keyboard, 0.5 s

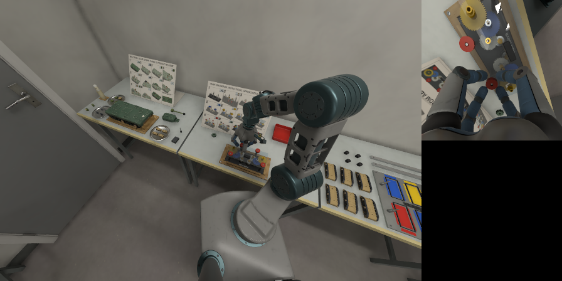R 178 659 439, 0 100 0, -100 0 10, 32, tips 0 -25 157, 25 0 157, 0 26 158, -25 0 157. Base. Camera 755, 0 82 58, 100 0 0

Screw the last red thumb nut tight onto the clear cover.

> q63 x12 thumb 0 5 -1 index -5 0 -2 middle 0 -6 -2 ring 5 0 -2
